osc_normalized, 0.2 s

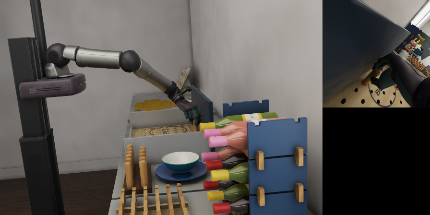R 700 60 123, 21 -9 -97, 48 -86 19, 19, tips 15 29 124, 24 64 125, 6 62 125, -10 43 56, -22 42 51. Base. Camera 497 -1664 556, 2 98 -19, 100 -4 -8

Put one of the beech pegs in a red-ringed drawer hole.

[-0.002, 0.005, 0.040, 0.000, 0.000, 0.000, 0.50, 0.000, -0.029, 0.004, 0.001, 0.025, 0.003, 0.000, 0.024, 0.004, 0.000, 0.000, 0.000, 0.000, 0.000, 0.000, 0.000, 0.000, 0.000]
